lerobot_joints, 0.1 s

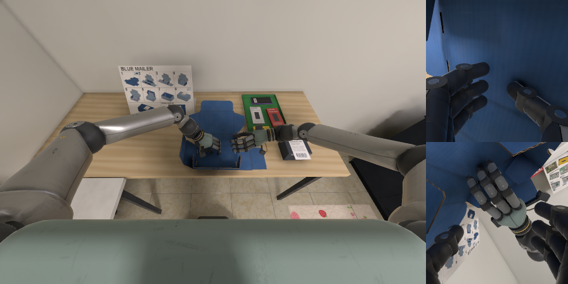R joints 61 57 -94 92 -16 41 -15, 517 -112 126, 5 94 -33, -87 20 45, 82, tips 0 -50 145, 23 51 146, 0 49 147, -23 49 147. L joints 65 28 -88 87 -54 -4 49, 517 -9 30, 0 -50 -87, 4 87 -50, 21, tips 0 20 145, 23 -18 146, 0 -18 147, -23 -18 147. Torso joints 782. Base. Head 0 56. Camera 124 -2 697, 56 0 -83, 0 -100 0
{"right_j1.pos": 61.5, "right_j2.pos": 56.9, "right_j3.pos": -94.3, "right_j4.pos": 92.3, "right_j5.pos": -16.4, "right_j6.pos": 40.9, "right_j7.pos": -15.3, "right_grip.pos": 65, "right_thumb_x.pos": 0.0, "right_thumb_y.pos": -49.9, "right_thumb_z.pos": 145.4, "right_index_x.pos": 23.0, "right_index_y.pos": 51.2, "right_index_z.pos": 146.4, "right_middle_x.pos": 0.0, "right_middle_y.pos": 49.3, "right_middle_z.pos": 146.7, "right_ring_x.pos": -23.0, "right_ring_y.pos": 49.4, "right_ring_z.pos": 146.7, "left_j1.pos": 64.6, "left_j2.pos": 28.4, "left_j3.pos": -87.5, "left_j4.pos": 87.5, "left_j5.pos": -54.3, "left_j6.pos": -3.6, "left_j7.pos": 48.6, "left_grip.pos": 16, "left_thumb_x.pos": 0.0, "left_thumb_y.pos": 20.5, "left_thumb_z.pos": 144.9, "left_index_x.pos": 23.0, "left_index_y.pos": -17.5, "left_index_z.pos": 146.4, "left_middle_x.pos": 0.0, "left_middle_y.pos": -17.8, "left_middle_z.pos": 146.7, "left_ring_x.pos": -23.0, "left_ring_y.pos": -18.3, "left_ring_z.pos": 146.7, "t1.pos": 782.2, "forward.pos": 0.0, "left.pos": 0.0, "turn_left.pos": 0.0, "pan.pos": -0.1, "tilt.pos": 56.0}

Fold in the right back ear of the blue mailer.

{"right_j1.pos": 64.2, "right_j2.pos": 55.2, "right_j3.pos": -91.3, "right_j4.pos": 91.7, "right_j5.pos": -23.2, "right_j6.pos": 37.1, "right_j7.pos": -1.2, "right_grip.pos": 75, "right_thumb_x.pos": 0.0, "right_thumb_y.pos": -57.2, "right_thumb_z.pos": 145.3, "right_index_x.pos": 23.0, "right_index_y.pos": 55.1, "right_index_z.pos": 147.2, "right_middle_x.pos": 0.0, "right_middle_y.pos": 55.3, "right_middle_z.pos": 146.7, "right_ring_x.pos": -23.0, "right_ring_y.pos": 55.3, "right_ring_z.pos": 146.7, "left_j1.pos": 64.2, "left_j2.pos": 28.4, "left_j3.pos": -87.8, "left_j4.pos": 87.0, "left_j5.pos": -54.0, "left_j6.pos": -3.5, "left_j7.pos": 48.2, "left_grip.pos": 26, "left_thumb_x.pos": 0.0, "left_thumb_y.pos": 31.7, "left_thumb_z.pos": 146.9, "left_index_x.pos": 23.0, "left_index_y.pos": -17.5, "left_index_z.pos": 146.4, "left_middle_x.pos": 0.0, "left_middle_y.pos": -17.6, "left_middle_z.pos": 145.9, "left_ring_x.pos": -23.0, "left_ring_y.pos": -17.5, "left_ring_z.pos": 145.9, "t1.pos": 781.9, "forward.pos": 0.1, "left.pos": -0.1, "turn_left.pos": 0.0, "pan.pos": -0.1, "tilt.pos": 56.0}
